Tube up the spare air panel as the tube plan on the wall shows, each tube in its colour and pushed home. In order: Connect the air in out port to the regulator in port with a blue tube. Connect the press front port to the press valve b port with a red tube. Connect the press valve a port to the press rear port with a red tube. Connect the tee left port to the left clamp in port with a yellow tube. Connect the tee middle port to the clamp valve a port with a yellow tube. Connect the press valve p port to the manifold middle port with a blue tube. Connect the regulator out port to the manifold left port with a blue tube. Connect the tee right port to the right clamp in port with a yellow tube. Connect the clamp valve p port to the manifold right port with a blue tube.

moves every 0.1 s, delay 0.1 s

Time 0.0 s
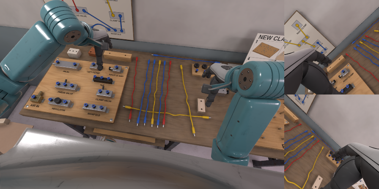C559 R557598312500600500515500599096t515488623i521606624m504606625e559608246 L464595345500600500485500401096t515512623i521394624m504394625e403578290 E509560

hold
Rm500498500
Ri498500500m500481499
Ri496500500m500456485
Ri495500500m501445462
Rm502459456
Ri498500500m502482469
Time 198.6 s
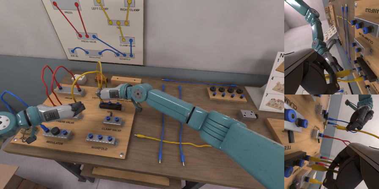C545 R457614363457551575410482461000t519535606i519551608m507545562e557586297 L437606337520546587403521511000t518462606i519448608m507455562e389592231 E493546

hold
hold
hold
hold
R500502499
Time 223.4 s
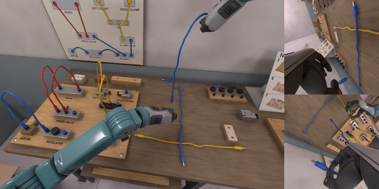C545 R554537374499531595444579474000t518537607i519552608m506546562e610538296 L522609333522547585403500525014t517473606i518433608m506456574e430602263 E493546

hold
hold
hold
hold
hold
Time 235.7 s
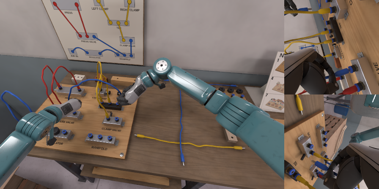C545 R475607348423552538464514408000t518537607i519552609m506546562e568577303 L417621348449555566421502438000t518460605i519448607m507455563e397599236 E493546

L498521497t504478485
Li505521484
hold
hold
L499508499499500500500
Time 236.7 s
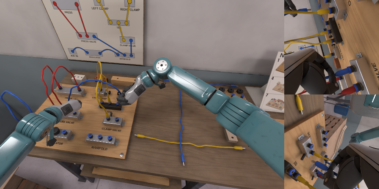C545 R475606348423552538464514408000t518537607i519552609m506546562e568577303 L418622348450556566421502439000t518461606i519449607m507455563e397598236 E493546

Lt503480487i504519486
Lt503478485i505520484
Lt503477483i505521482
Lt503480486i504519485m500500501
Lt502491493i502507493m500500502
Lt500505501i499492499m500501506
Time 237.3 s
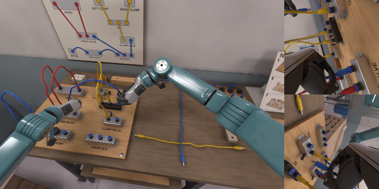C545 R476607348423552538464514408000t518537607i519552609m506546562e568577303 L417621348450555567421502439000t518461606i519449608m507455563e397599235 E493546

Lt500510501i498487500m500501510
Lt500511502i498486501
Lt500508500m500500506
Lt500502499i500498500m499500504
hold
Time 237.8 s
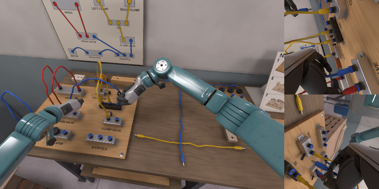C545 R476607348423552538464514408000t518537607i519552609m506546562e568577303 L417621348450555567421502439012t518472606i517434608m506457574e397598236 E493546

L502500497t500499500
L506498492i500501500
L510490486499501500500m500499501
L514480479499502500500m500499500
L515468476499506500500m500500499
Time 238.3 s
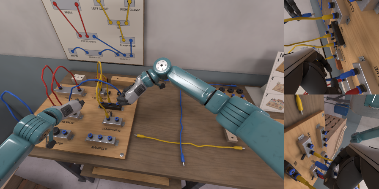C545 R475607348423552538464513408000t518537607i519552609m506546562e568577303 L421618344450555567421502439010t518471606i518435608m506456576e397599234 E493546

L514458476498510500500
L511450478497514500500
L507447480497518499500
R498500497 L498447485497521499500e462447501
R494500490e504501499 L487449491496521500500
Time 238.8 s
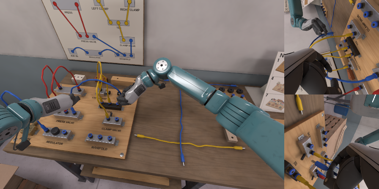C545 R475607348423552538464513408000t518537607i519552609m506546562e568577303 L427595332467558574409500459010t518471606i518435608m506457575e383585232 E493546

R487501480e505504497 L475451498496520500500e476451498
R479501468e504508494 L465452503497520499500e487467501
R473504457499500501500e501512492 L462456506497519498500e495482508
R469507451e498513492 L465460506498517499500
R470510453499500501500 L473469505498514499500
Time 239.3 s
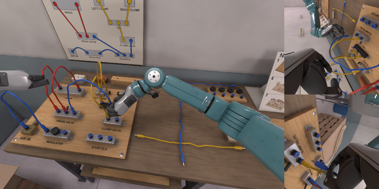C545 R464608330423552538463513408000t518537607i519552609m506546562e569582300 L412569333497564577400500496010t518471606i518435608m506457575e372564234 E493546

R473515458 L482479503499510499500
R479516467 L490488502499505500500
R486514478
R493509489 L499499500500500500500
R497504496
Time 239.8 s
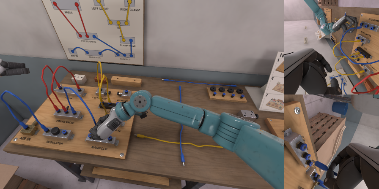C545 R455615315423552538463512408000t518537607i519552609m506546562e565587296 L407563333505565576400500506010t518471606i518435608m506457575e373562239 E493546

hold
hold
R501500500
hold
R500502500
R500504500
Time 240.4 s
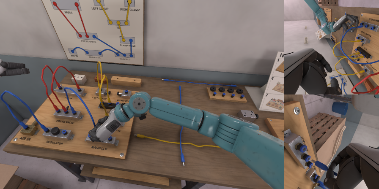C545 R455615315423552537463512408000t518537607i519552609m506546562e565588296 L407563333505564576400500506010t518471606i518435608m506457575e373562239 E493546

R500506500
R501508501
R501507501
R500504500
R500502500
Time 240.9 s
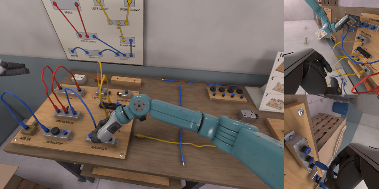C545 R455618315423552537463512408000t518537607i519552609m506546562e565589295 L407563333505564576400500506010t518471606i518435608m506457575e373562239 E493546

hold
hold
Rt501514492i503487491
Rt502516490i504485489
R500502500t502520487i504482486
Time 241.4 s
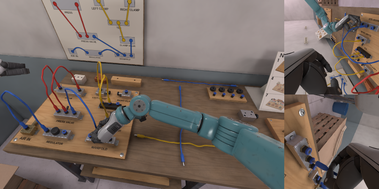C545 R455619315423552537463512408000t518537607i519552608m506546562e565589295 L407563333505564576400500506010t518471606i518435608m506457575e373562239 E493546

R501505499501500501500t503522485i505480484
R502507499t503524483i505479482
Rt503524482i505478481
R501508500500500500500
R501512499i505478482
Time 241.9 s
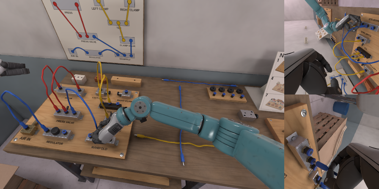C545 R455619315422550538463513408000t518538606i519552608m506546562e566590294 L407563333505564576400500506010t518471606i518435608m506457575e373562239 E493546

R501514499
R502517499
R502518500
R502518501
hold
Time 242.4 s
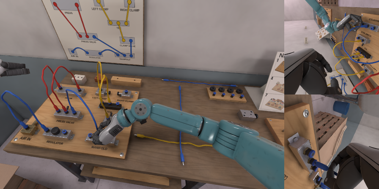C545 R455621315422549538463513408000t518538606i519552608m506546562e565591294 L407563333505564576400500506010t518471606i518435608m506457575e373562239 E493546

hold
hold
hold
R502507500499500499500
R501500500500500500500
R500498500
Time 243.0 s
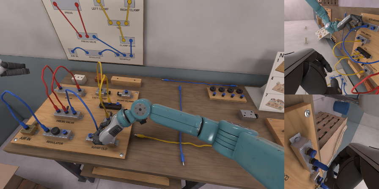C545 R455622315422549538463512408000t518538606i519552608m506546562e565591294 L407563333505564576400500506010t518471606i518435608m506457575e373562239 E493546

R500497499
hold
R500498500t503521485i505480484
Rt502520486i504481485
Rt503522484i505479483
Rt503524482i505478481
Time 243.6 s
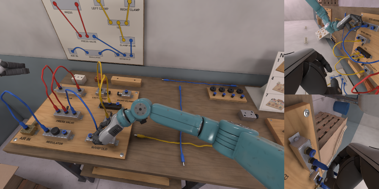C545 R455621314422549538463513408000t518538607i519552608m506546562e566591293 L407563333505564576400500506010t518471606i518435608m506457575e373562239 E493546

Rt503522484i505480483m500499501
Rt501511492i502492492m500501504
Rt500497499i499507498m500499509
Rt499491500i498512500m500499507
Rt499490500i498513500
Rt499492501i499508501m500500502
Rt500497500i500502500m500500502
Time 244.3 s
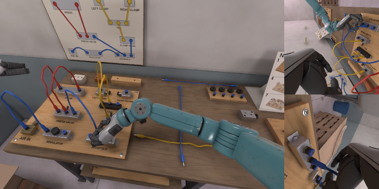C545 R455620315422549538463513408009t518530606i518565608m506544570e566591293 L407563333505564576400500506010t518471606i518435608m506457575e373562239 E493546

Rt500501500m500499504
R504500499t500501500
R510498496m500500502
R520493496
R531486498e532492500
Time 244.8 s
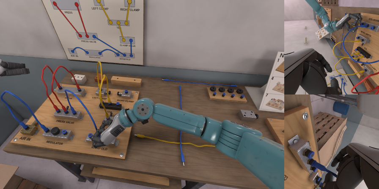C545 R459619313422549539463513408010t518529607i518565608m506543574e570591293 L407563333505564576400500506010t518471606i518435608m506457575e373562239 E493546

R540479503499501500500
R547473510499503500500
R549470515498505500500
R549468518498508500500
R549467520497511500500
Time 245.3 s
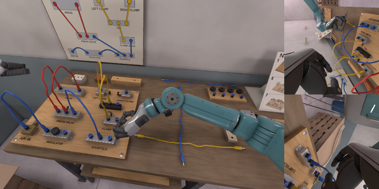C545 R483605319425550543456511411010t518529607i518565608m506544574e592583292 L407563333505564576400500506010t518471606i518435608m506457575e373562239 E493546

R549467520496513499500
R548468520496514499500e538474490
R548469520496514499500e536473488
R549470521496514500500e534474484
R550472521497515500500
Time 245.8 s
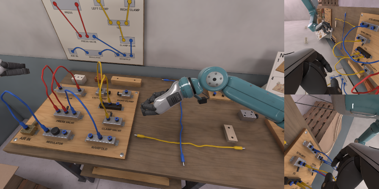C545 R509589331438555557435506424010t518529607i518565608m506544574e612570286 L407563333505564576400500506010t518471606i518435608m506457575e373562239 E493546

R551474522497515500500
R551476522496514499500
R551476522496514499500
R551476522496515499500
R552476522496515500500
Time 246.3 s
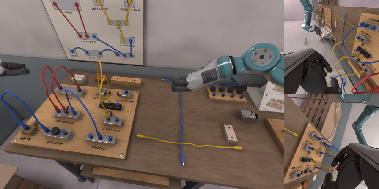C545 R534577342454559566419502441010t518529607i518565608m506544574e622561278 L407563333505564576400500506010t518471606i518435608m506457575e373562239 E493546

R552477523496514500500
R549478522497513499500e510482489
R544480519497512499500
R535484515497510499500
R523489510498507500500
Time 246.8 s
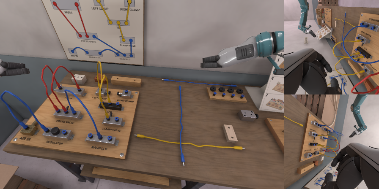C545 R561565354472564571407500463010t518529607i518565608m506544574e629550271 L407563333505564576400500506010t518471606i518435608m506457575e373562239 E493546

R513494506499504500500
hold
hold
hold
hold
R498506497497501499500
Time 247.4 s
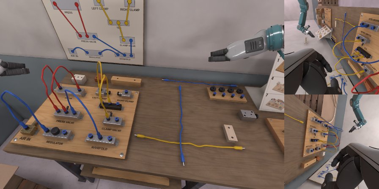C545 R564563355474565572406499466010t518529607i518565608m506544574e629550271 L407563333505564576400500506010t518471606i518435608m506457575e373562239 E493546

R495512492492502498500
R491523485485503498500
R488533478479505497500
R485542473473506496500
R483546471470506495500
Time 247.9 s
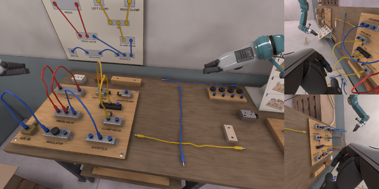C545 R561575347481581555404496473010t518529607i518565608m506544574e629551271 L407563333505564576400500506010t518471606i518435608m506457575e373562239 E493546

R482549470468506495500
R482550470468507495500e489513514
R483550470468507495500e488516513
R483550470468507495500e485518515
R483552470468506496500
